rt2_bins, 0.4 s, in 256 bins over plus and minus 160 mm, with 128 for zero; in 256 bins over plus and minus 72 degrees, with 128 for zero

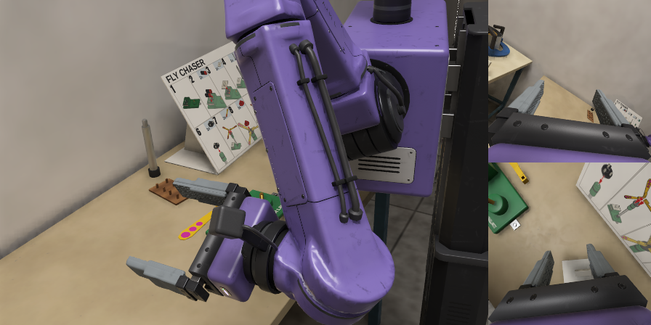R 348 -284 75, 25 29 -92, 75 -66 0, 64. L 250 483 349, 97 -22 -7, -17 -89 43, 94. Base. Camera -2 872 670, 32 -82 -48, -94 -32 -8

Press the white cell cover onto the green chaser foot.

0 117 102 118 128 128 124 81 128 128 128 128 128 128 0 128 128 128
